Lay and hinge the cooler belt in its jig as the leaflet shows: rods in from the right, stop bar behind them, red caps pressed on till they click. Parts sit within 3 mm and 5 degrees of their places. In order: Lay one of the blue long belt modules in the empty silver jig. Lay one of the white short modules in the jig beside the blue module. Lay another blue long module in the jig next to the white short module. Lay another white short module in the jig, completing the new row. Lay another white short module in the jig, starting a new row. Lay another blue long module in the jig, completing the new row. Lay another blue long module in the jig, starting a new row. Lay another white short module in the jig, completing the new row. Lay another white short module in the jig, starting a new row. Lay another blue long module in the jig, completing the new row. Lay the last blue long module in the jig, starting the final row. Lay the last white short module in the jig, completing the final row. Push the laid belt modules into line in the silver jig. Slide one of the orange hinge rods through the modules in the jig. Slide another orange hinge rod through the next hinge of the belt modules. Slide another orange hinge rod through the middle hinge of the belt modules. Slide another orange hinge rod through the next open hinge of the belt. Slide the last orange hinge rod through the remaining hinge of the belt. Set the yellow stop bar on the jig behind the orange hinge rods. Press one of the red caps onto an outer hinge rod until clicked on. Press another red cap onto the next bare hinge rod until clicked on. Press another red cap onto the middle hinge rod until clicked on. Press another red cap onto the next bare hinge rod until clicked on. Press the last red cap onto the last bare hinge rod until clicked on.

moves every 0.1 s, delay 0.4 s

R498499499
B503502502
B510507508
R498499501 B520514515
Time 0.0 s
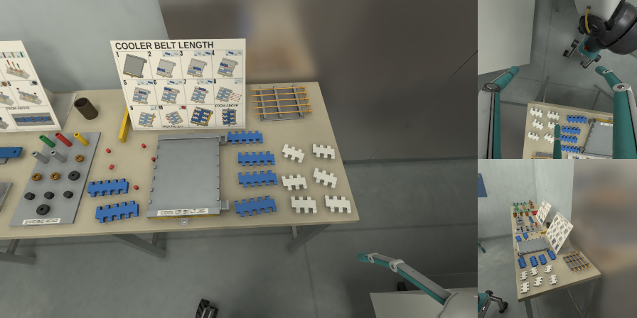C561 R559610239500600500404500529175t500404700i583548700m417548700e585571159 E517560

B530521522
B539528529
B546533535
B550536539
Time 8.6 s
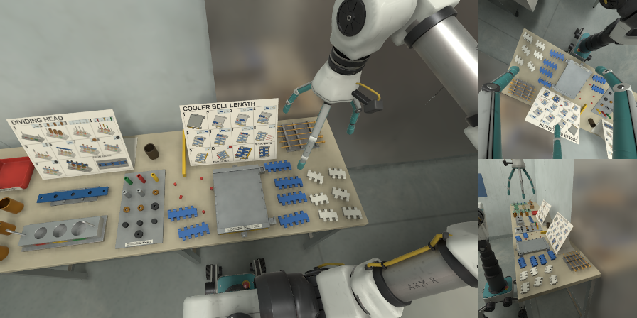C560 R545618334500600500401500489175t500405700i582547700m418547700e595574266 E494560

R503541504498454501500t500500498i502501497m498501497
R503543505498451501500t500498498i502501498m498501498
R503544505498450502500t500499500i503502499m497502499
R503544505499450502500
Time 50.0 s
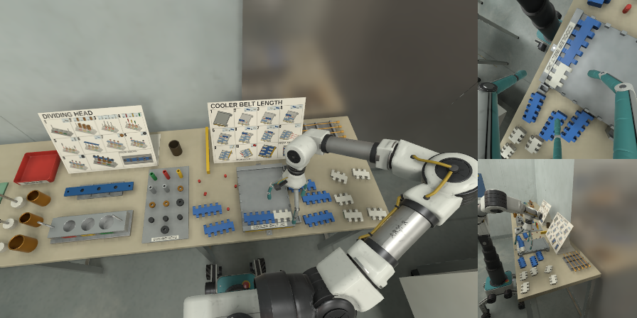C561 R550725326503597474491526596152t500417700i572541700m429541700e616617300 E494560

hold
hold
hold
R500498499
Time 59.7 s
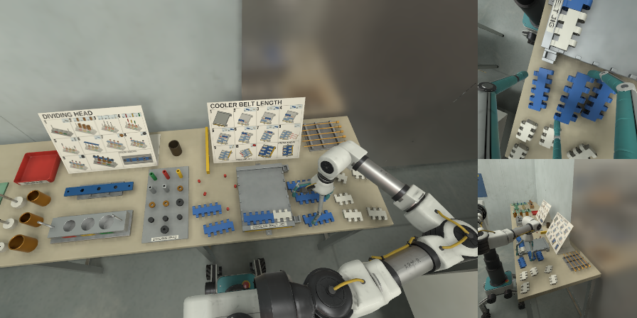C560 R570735327499599483509517598143t500424699i568539699m432539699e636661280 E494560

R443500485i491497501
R453504487500501501500
R467507491500501501500i491497501m510498501
R481507494
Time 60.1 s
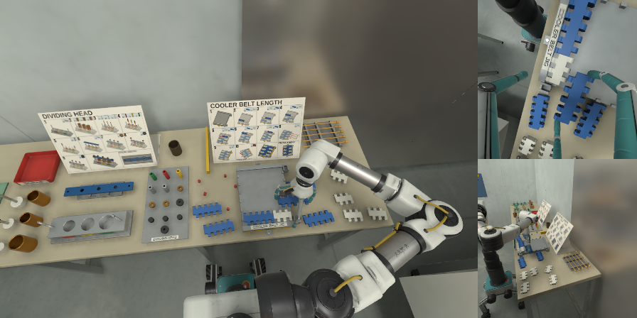C560 R549732322499599484511516598143t500424699i568539699m432539699e629662295 E494560

R491505497i490498501m511498501
R497503498i490499502
Ri489499502
Rm511498501
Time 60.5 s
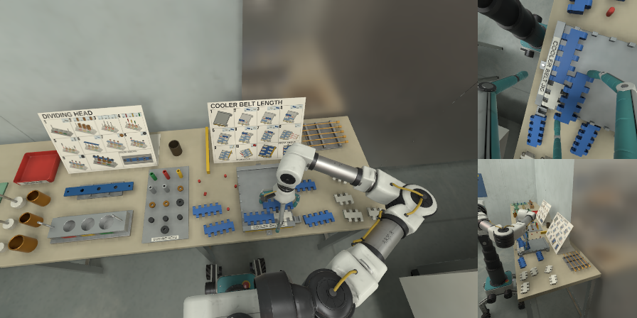C561 R537734319499599484512516598142t500424699i568538699m432539699e622666305 E494560

R499499499
Ri488498501
hold
Ri487498501m511498501
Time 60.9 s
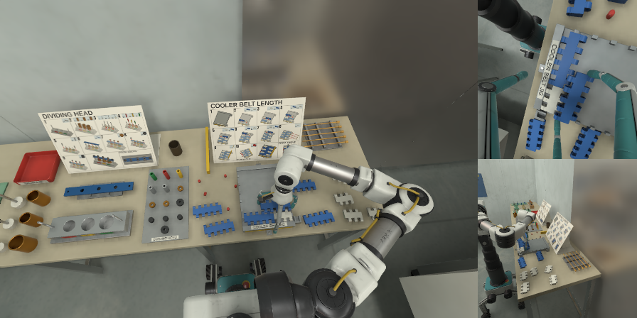C561 R536735319498599484512516598142t500424699i568538699m433538699e622666305 E494560

R499499499501500500500m512498502
R499500498503500500500i487498502
R500500497505499500500
R500501497m513497502
R500501498
R500502499i487498501m514497501
R499502499i486498501
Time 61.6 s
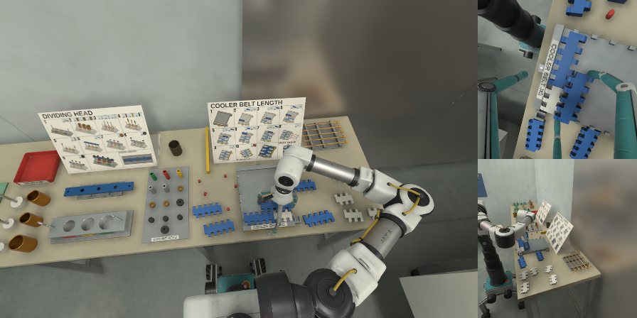C561 R536735319498599486512514598142t500424699i567538699m432539699e622666304 E494560

R499502499
R498501499
R498501499m514497502
R498501499i485498502
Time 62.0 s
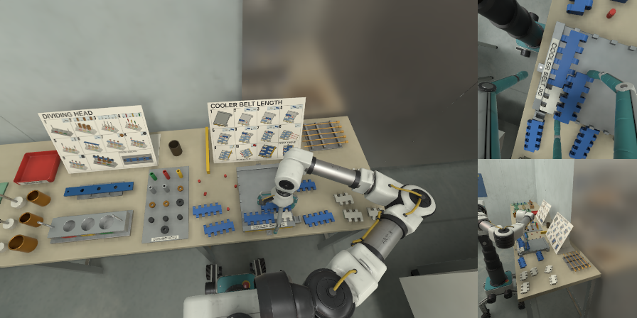C561 R537736319498599488511512599142t500424699i568538699m433538699e623666303 E494560

R498502499m515497502
R498503499
R499504499
R499505499
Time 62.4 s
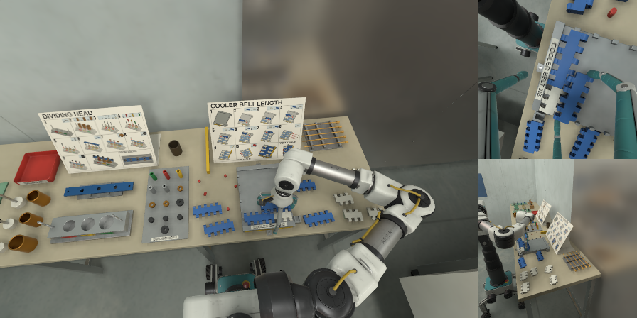C561 R536737319498599488511512599142t500424699i567538699m432538699e623667304 E494560

R500505499i484498501
Rt500497500i486499502m513499502
R500501498t500494500i490501502m510501502
R499500497i491501502m509501502
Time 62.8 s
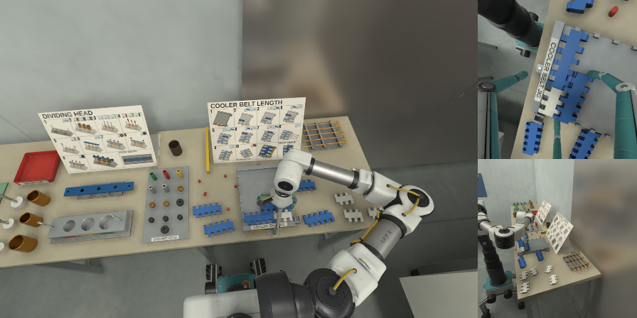C561 R536738319498599488511512599142t500424699i568539699m433538699e623667304 E494560

R499499496i491501502m509501502
R499499496t500499500i492500502m508501502
Rt500497500i495500502m505501502
Ri496500502m504501502
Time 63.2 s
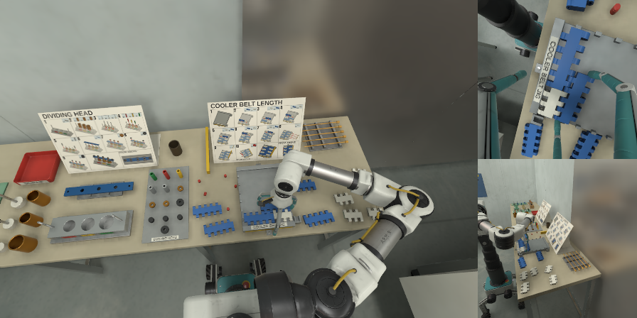C560 R536739319498599488511512599147t500418699i568541700m432540700e623668303 E494560

Ri497499502m502500502
Ri498499501m501500501
Rm500499500
Ri499499500
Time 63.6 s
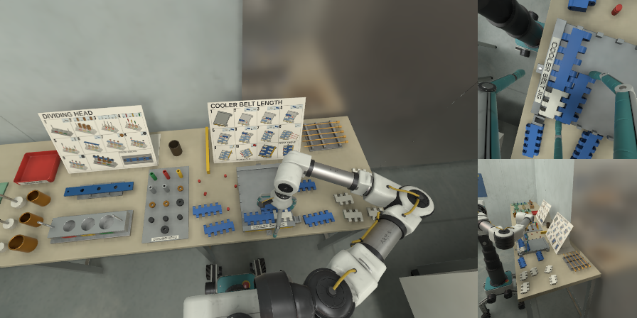C560 R536739318498599488511512599152t500415699i569543701m432543701e623668303 E494560

Ri500499500m499499499
Ri501499499m498500499
Ri502499499m497500499
Ri503500499m496500499
Ri503500499
R498497499
R498493499
R498490499
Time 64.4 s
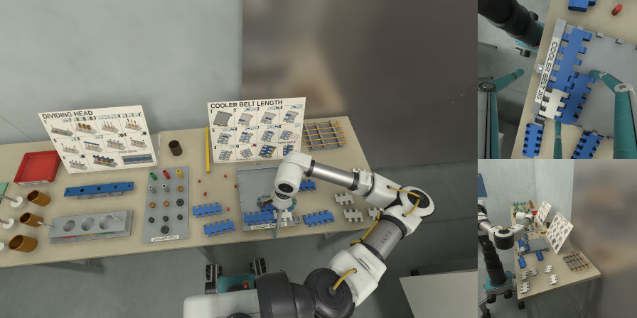C560 R537739318498599488511512599155t500415699i571542700m428542700e623668303 E494560

R499489499
R502488498
R508487498e509490489
R519487498500501500500t500506500i495497500m504498500
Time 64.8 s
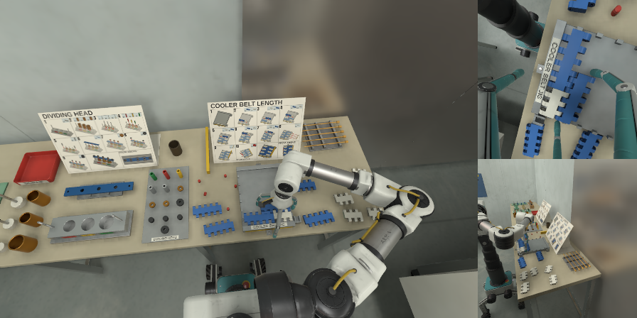C561 R536738318498599488511512599157t500415699i573542699m427542700e623667303 E494560

R533489498499501500500t500512500i490494500m509495500
R546492497498501500500t500512500i489494500m510494500
R557495497498501500500t500512500i489494500m510494500
R563497496497501500500t500512500i489494500m510494500
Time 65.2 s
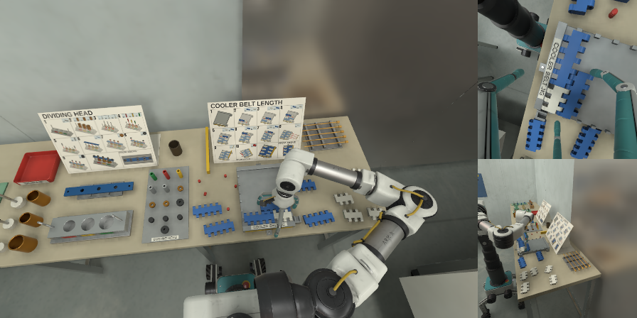C561 R539734317498599488511512599154t500416699i572541699m427542700e625665301 E494560

R566498496497501500500t500512500i489494500m510494500
R566499496497501500500t500512500i490494500m510494500
R566499497498501499500t500505500i495497500m509495500
R566499497498502499500t500504500i497498500m504498500
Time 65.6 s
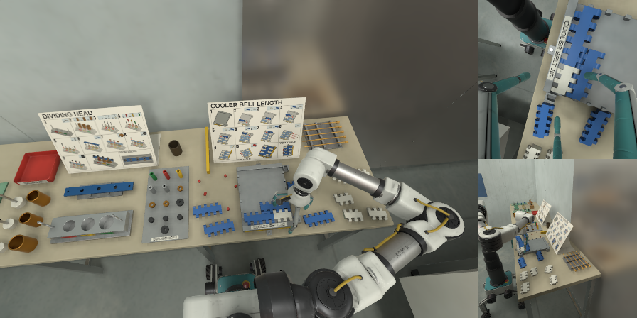C560 R556732317497599486513514598121t500433699i557533699m441534700e635661284 E494560

R566499496497502499500t500502500i497498500m502499500
R566499496t500507500i491495500m506497500
R566498497497501500500t500502500i497498500m503498500
R565499497t500499500i502501500m500500499e503494465
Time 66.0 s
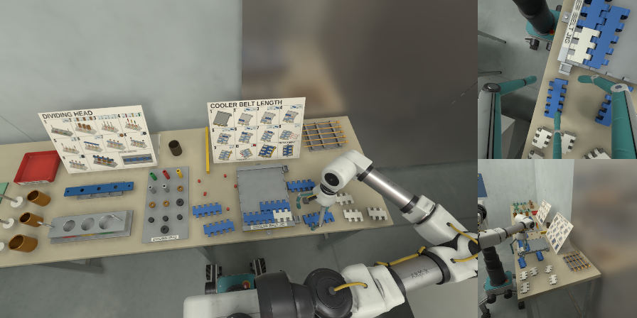C560 R578732316497599483514517598099t500444699i549528699m452528700e641657264 E494560

R564499497497501500500m497501500
R557502497m498501500
R547505497498501499500
R533508497
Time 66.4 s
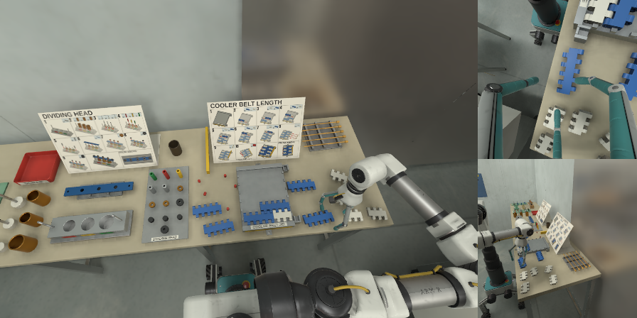C560 R600732315496598480515521597091t500447699i544525699m455526699e643653251 E494560

R519509498
R508507499
hold
hold
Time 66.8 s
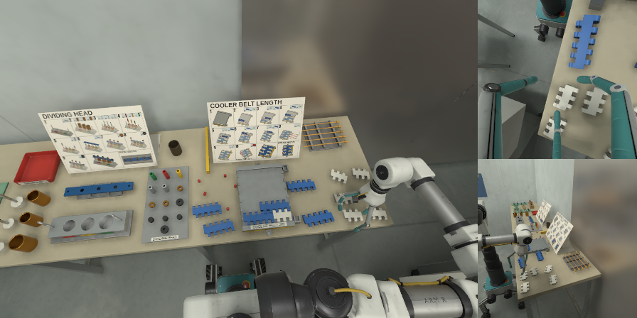C560 R617734315495597478516523596096t500446699i547527699m453527699e642652245 E494560

hold
hold
R499504499
R499510499
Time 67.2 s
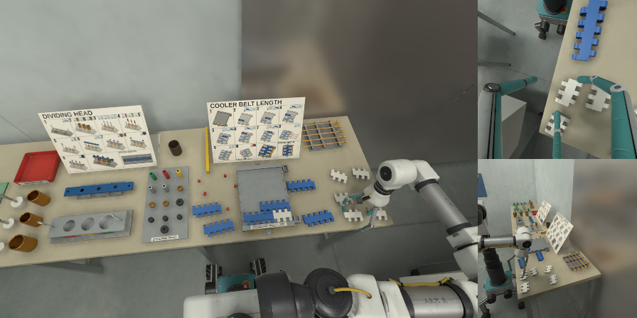C560 R619736314496597478516523596096t500446699i547527699m453527699e642652245 E494560

R499516499
R499519500
R499518500
R499514499
hold
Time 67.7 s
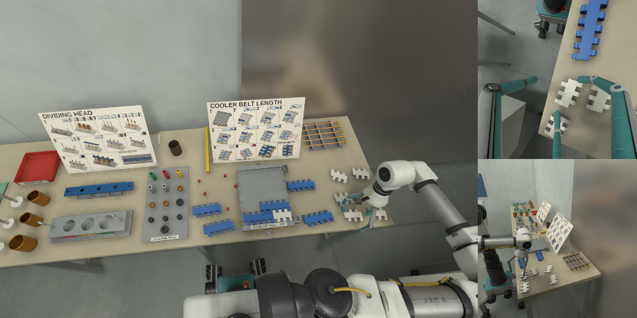C560 R619739314496597477516523596096t500446699i547527699m453527699e642652245 E494560

hold
R499500499
Rt500503500i497499500m503499500
Rt500505500i496498500m505498500
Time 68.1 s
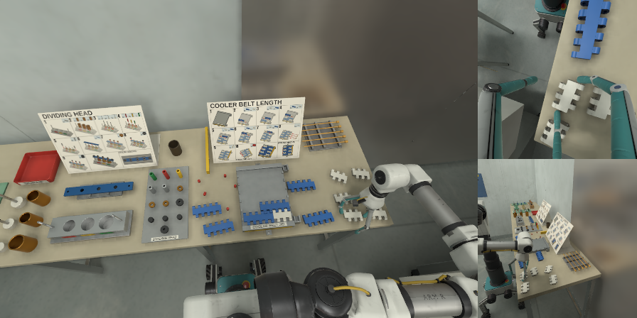C560 R619744315496597477516523596096t500446699i547527699m453527699e642653246 E494560

Rt500505500i496497500
Rt500505500i496497500m504497500
Ri495497500m505497500
Rt500506499i491495499m509495499
Ri491496499
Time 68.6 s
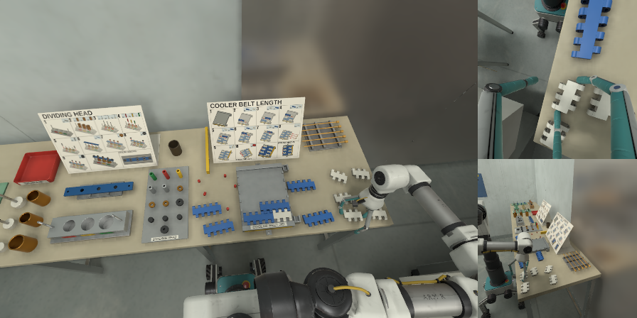C560 R619745315496597478516523596089t500449699i544526699m456526699e642653246 E494560

Rt500499500i497500500m502500500
Ri497502500m503501500
Rm503502500
Ri496501500m504501500
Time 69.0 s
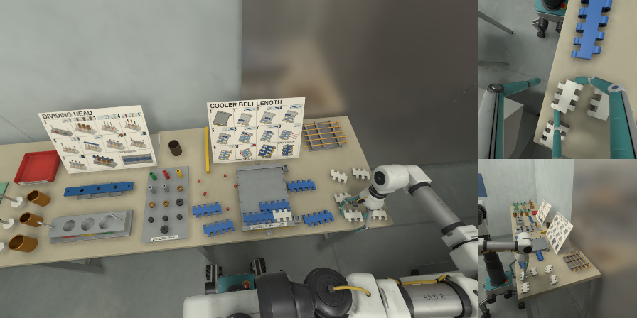C560 R619745315496597478516523596081t500455699i543522699m457523699e642653246 E494560

Rm505501500
Ri495499500m505500500
hold
Ri494499500m506499500
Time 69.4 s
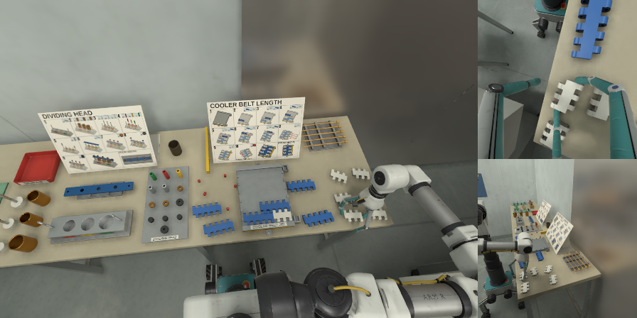C560 R619745315496597478516523596084t500453699i543524699m457524699e642653246 E494560

R498496499
R498493499i493498500m507498500
R495488500
R488484501i492498500
R476482503m508498499
R460483505500499500500i492498499
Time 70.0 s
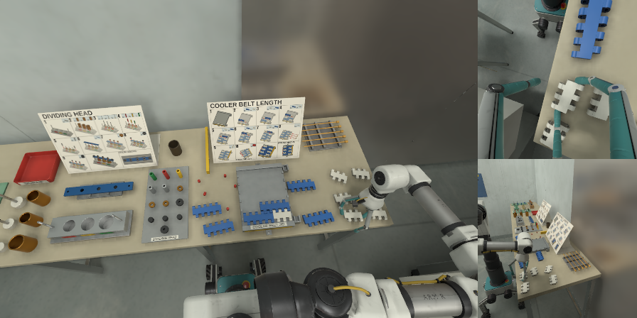C560 R619744315496597478516523596084t500453699i543525700m457525700e642653246 E494560

R447484507i492498499
R438486508i491498499m509498499
R434488509500499500500i491498499
R432489509
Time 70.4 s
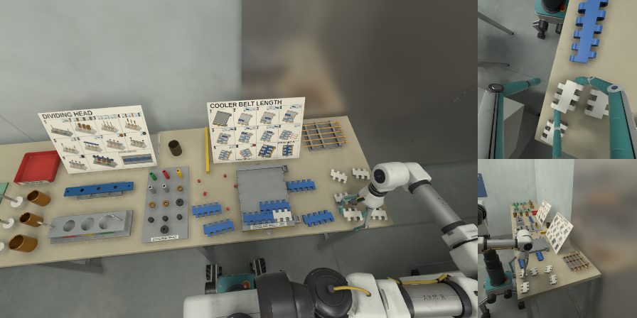C560 R615740315496597478516523596084t500453699i543524700m457524700e642653248 E494560

R431489510500498500500i490498499m510498499
R430489510
R430490510e484510555
R430491509500499501500i489497499m511499499e480507556
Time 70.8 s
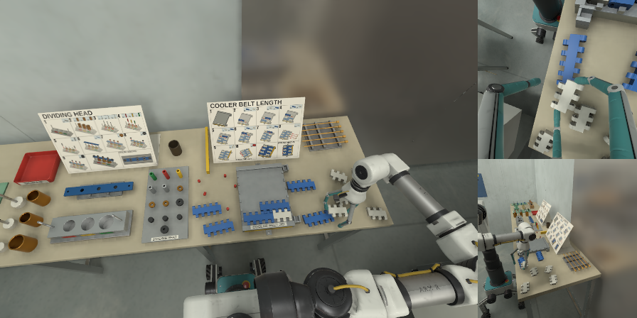C560 R595736318497597478515522596083t500453699i542524700m458523700e641656260 E494560

R431493509
R431495509500498500500
R431497510m512498499
R430498510i488498498
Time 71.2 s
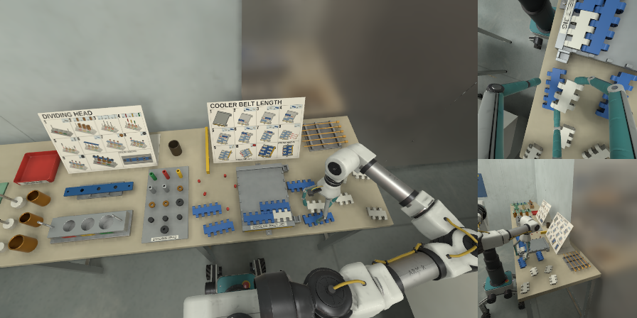C560 R573733322497597478514523596083t500453699i542524700m458523700e636660279 E494560

R430499509500499501500
R430499509500499501500i487498498
R431499509m513498499e454507548
R433500509500499501500i487498499e450505545
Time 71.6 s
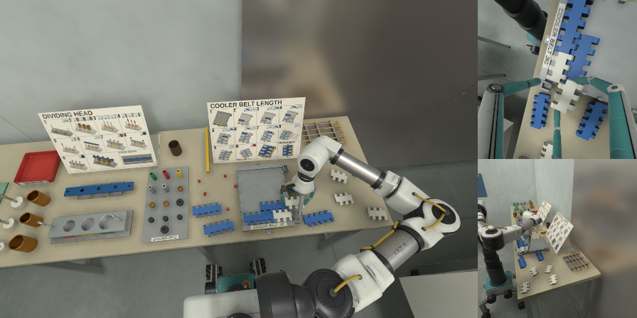C560 R550732326498597477512523597083t500453699i542523700m458524700e626664300 E494560

R440502508501499500500
R450504506m514498499
R465506504501499501500i486498499
R479507502
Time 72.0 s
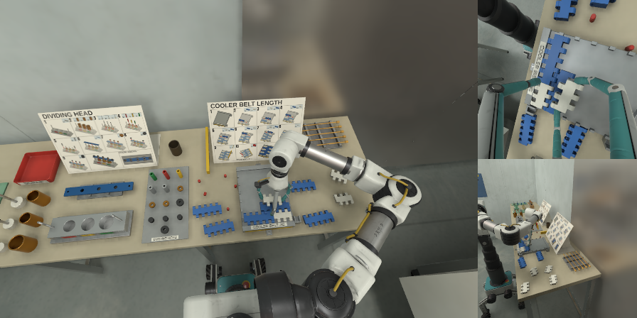C561 R528732329498597477511523597083t500453699i542523699m458524700e609666317 E494560

R491506500m515498498
R497503499
Ri485498499
hold
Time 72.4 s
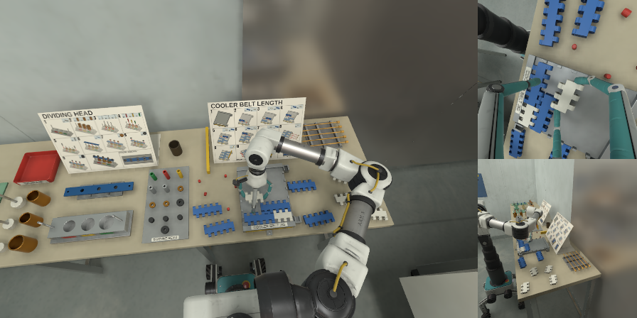C561 R513733331498597477510523597083t500453699i542523699m458524700e599668325 E494560

R499499499m515498499
Ri484497499
Rm516498499
Ri483497499
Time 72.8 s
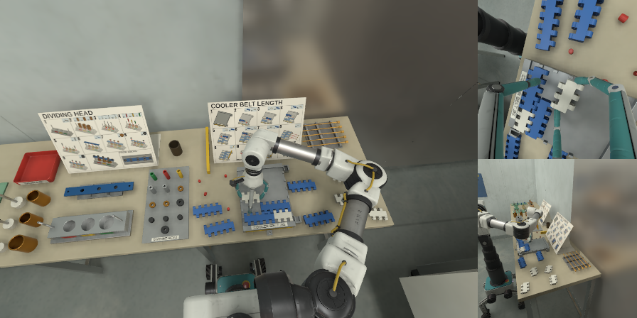C561 R511735332498597477509523597083t500453699i542524699m458523699e598669326 E494560

hold
R499499499501499500500
R500500499m517498498
Ri483497498
R500501499500499500500m518498498
R499502499i482497498
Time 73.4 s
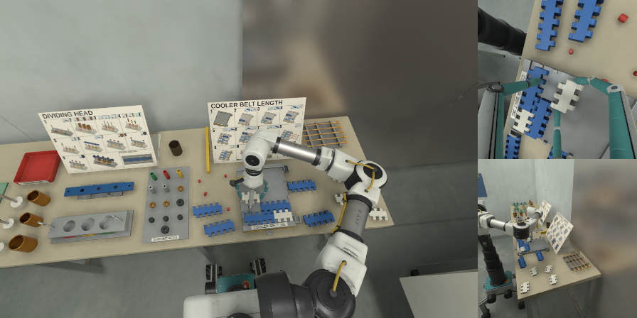C561 R511735332497597477509523597083t500453699i542524700m458524700e598669326 E494560

R499504499
R500504499
R501503499
R501502499m519497497
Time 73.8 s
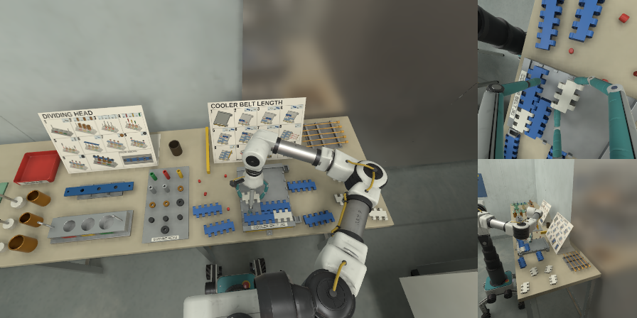C561 R511736332498597478508522597083t500453699i542524700m458524700e598669325 E494560

R500503499i481497497
R499504499
R498505499
R498505499
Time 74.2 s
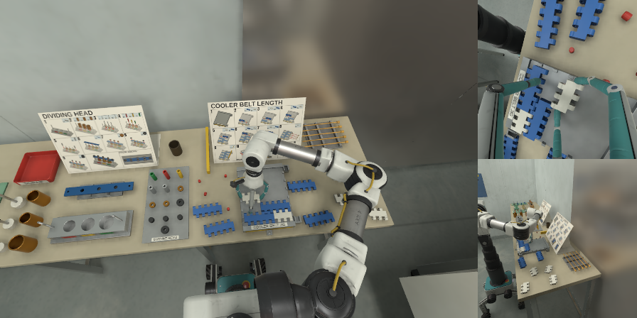C561 R512737332498597478508523597083t500453699i542524700m458524700e599670325 E494560

R498504498t500497500i483498498m516499498
Rt500494500i486500498m513501498
R499500497t500497500i484499498m515500498
Rt500494500i489502499m510503499
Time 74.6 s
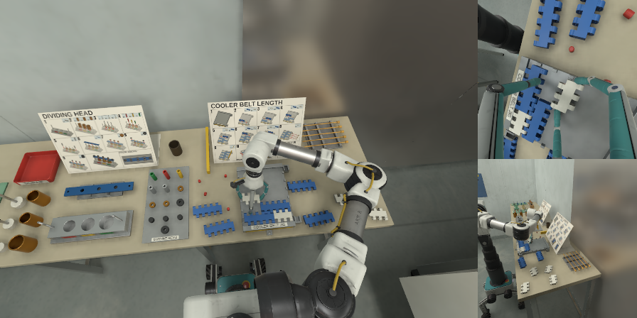C561 R512739332498597478508523597082t500453699i542524699m458524699e599671325 E494560

Ri491502499m509502500
Ri492502499m508502500
R499499499i493501499m508502500
Ri494500500m507501500
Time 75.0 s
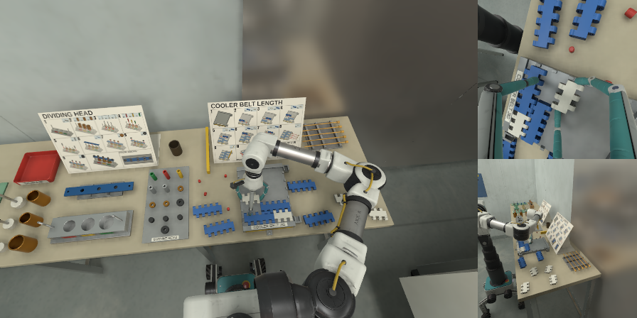C561 R511740331498597478508522597087t500448699i542525699m458526699e599671325 E494560

Ri495500500m505501500
Ri496499500m504501500
Ri497499500m503500500
Ri498499500m502500500
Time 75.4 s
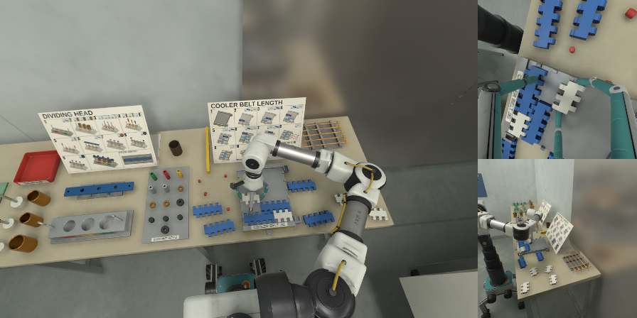C561 R511739331498597478508522597093t500445699i543528699m457528699e599671325 E494560

Ri499499500
Ri500499500m501500500
Ri501500500m500500501
Rm499500500
Ri502500500m498500500
Ri503500501m497500500
Ri503500500m497500500
Ri502500500
Ri501500500
Rm499500500
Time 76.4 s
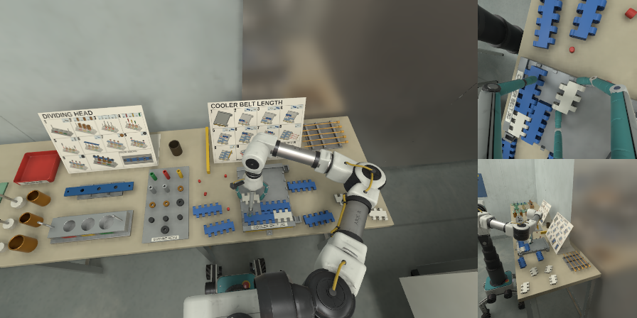C561 R511740331498597478508522597096t500445699i546527700m454528700e599671325 E494560

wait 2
R499495499
R499491499
R499488499
R499488500t500503500i498499500m502498500
R498490505499498500500t500509500i493496500m507496500
R497492510497496500500t500512500i490494500m510494500
R497495516495494499500t500512500i490494500m510494500
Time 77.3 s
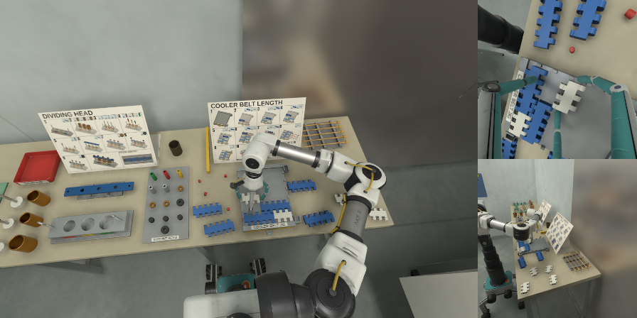C561 R511738331498597478508523597098t500445699i548528700m452528700e599670325 E494560

R496497519493492499500t500512500i490494500m510494500
R496499521493492499500t500512500i489494500m511494500
R496499522493492499500t500501500i499499500m501499500
R496500521493492500500t500505499i493496498m507496498
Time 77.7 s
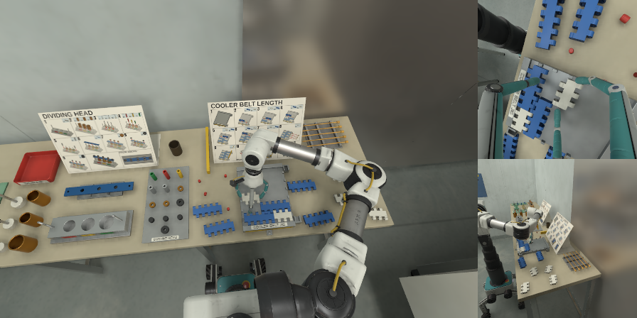C561 R511735333498597476505524597079t500455699i540523700m460523700e597669327 E494560

R497502519494493500500t500502500i498499500m502499500
R498507513496494500500t500504500i496498500m504498500
R498511506
R499512501t500505499i493496498m507496498
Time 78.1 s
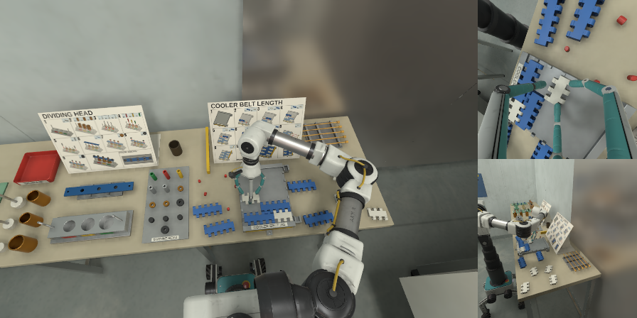C561 R511735340502595468497533595059t500465699i531518700m469518700e590670330 E494560

R499510499t500501500i499499500m501499500
R499506499500500500500t500505499i494497499m506497499
Rt500499501i502501501m498501501
hold
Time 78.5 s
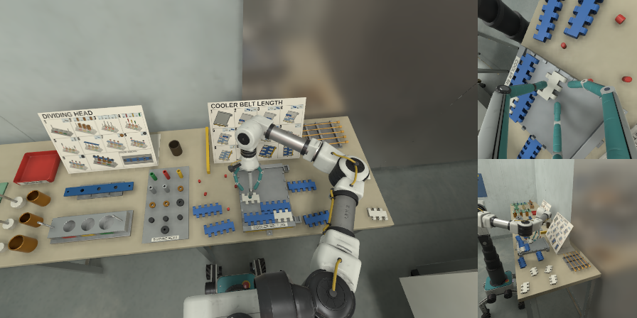C561 R510737344504593463491537592050t500469699i527516699m473516699e587671331 E494560

hold
hold
hold
R499499497
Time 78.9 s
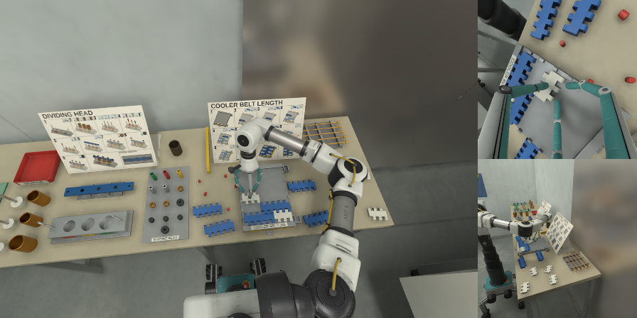C561 R510740344504593463491537592043t500472699i524514699m476514699e587672331 E494560

R500499495
R500499493
R500498492
R500498492
R500499492
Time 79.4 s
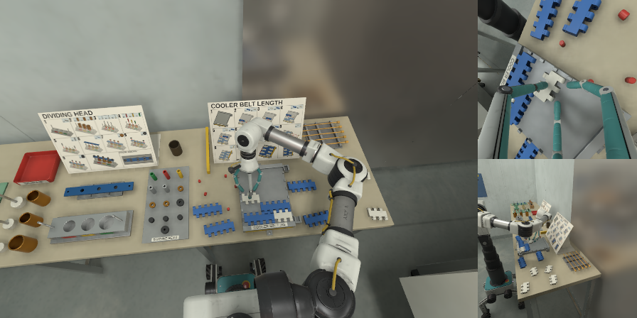C561 R510740344504593463491537592046t500470700i525515699m475515699e587672331 E494560

R500499491
R500499491500499499500
R500499491
R500499491
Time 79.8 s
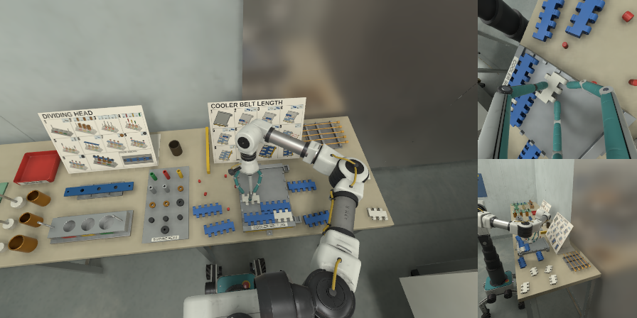C561 R510739341504593463491537592046t500470700i525515699m475515699e588673330 E494560

R499499491
R500499491
R499499492
R500499492500499500500
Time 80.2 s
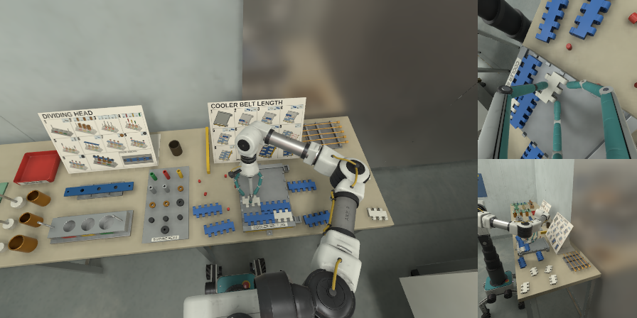C561 R511739339505593463490537592046t500470700i525515699m475515699e589673330 E494560

R500499492
R500499492e505498498
R500499493500501500500e505497498
R499499494
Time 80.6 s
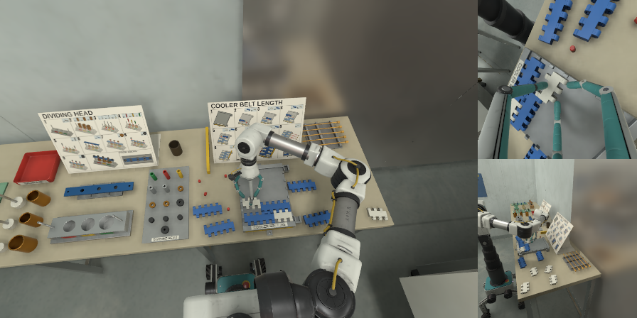C561 R511739336505593463490537592046t500470700i525515699m475515699e590673330 E494560

R499499496
R499499496500501500500
R500499494
R500499492
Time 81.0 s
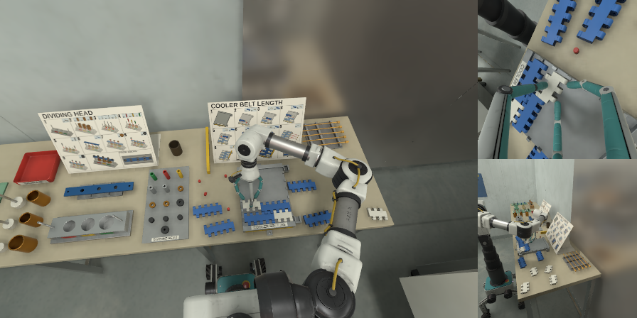C561 R511740334505593463490537592047t500470700i526515699m474515699e591672329 E494560

R500499491
R499499492
R499499493
R499499494
